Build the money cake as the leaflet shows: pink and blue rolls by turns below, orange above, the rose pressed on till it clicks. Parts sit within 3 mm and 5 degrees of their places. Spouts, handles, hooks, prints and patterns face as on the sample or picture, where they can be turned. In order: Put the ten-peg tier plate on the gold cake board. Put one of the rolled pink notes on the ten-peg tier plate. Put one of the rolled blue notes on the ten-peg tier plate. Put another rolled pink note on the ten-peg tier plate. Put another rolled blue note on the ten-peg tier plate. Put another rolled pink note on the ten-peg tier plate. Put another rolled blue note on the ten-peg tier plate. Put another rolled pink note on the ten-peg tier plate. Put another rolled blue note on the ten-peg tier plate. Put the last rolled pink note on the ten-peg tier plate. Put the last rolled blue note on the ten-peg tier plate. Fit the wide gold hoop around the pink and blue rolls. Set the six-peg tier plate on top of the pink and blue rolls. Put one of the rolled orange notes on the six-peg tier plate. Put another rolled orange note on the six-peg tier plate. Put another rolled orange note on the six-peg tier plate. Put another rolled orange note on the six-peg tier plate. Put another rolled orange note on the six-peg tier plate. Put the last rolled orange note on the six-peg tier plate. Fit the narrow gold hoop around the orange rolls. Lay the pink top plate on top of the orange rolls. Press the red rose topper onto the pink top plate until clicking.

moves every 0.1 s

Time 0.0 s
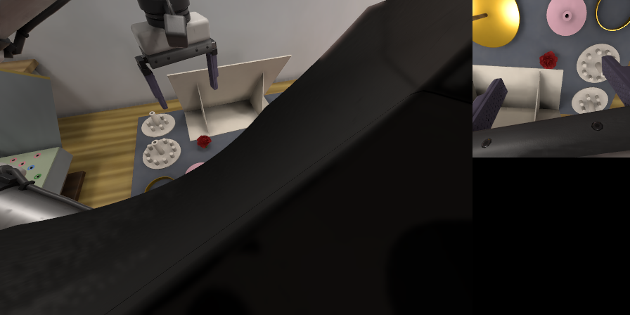C556 R475554329500600500417500445110e413530271 E466556

hold
R500497500
R500491500e500491500
R500482500e500482500
R500475500e500476500
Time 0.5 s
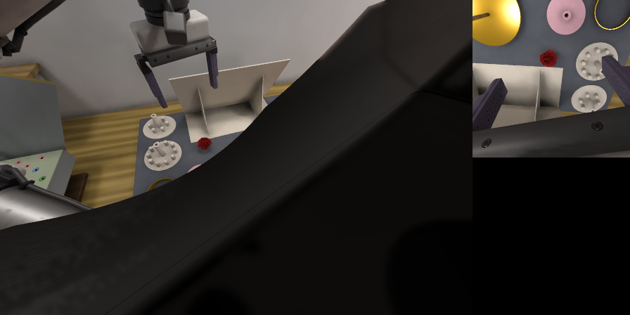C556 R475554329500600500417500445110e413531271 E466556

R500473500e501476500
R500476500e501477500
R500478500e500478500
R500480500e499479500
R500485500e498481500
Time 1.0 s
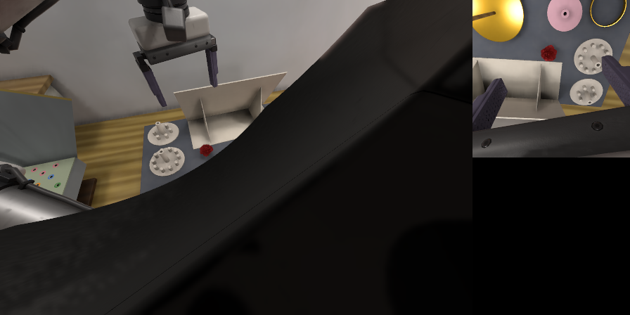C556 R475553329500600500417500445110e414529271 E466556

R500493500
hold
hold
hold
hold
B499500499
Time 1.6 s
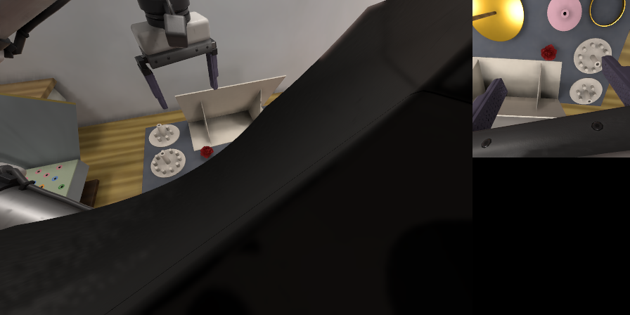C556 R475554329500600500417500445110e413530271 E466556

B494498490
B484495474
B472492456
B463490442
B458489434
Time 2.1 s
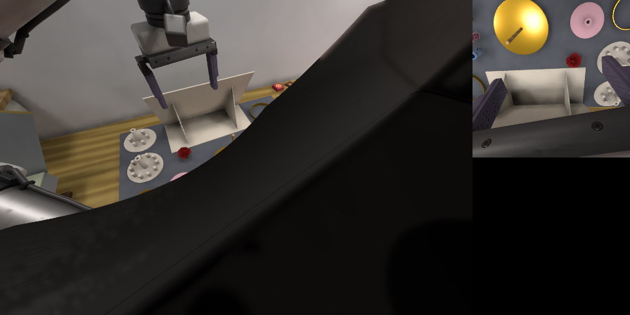C556 R475554329500600500417500445110e410530270 E466556

B457490432
B460490435
B465491444
B474493458
B485496475
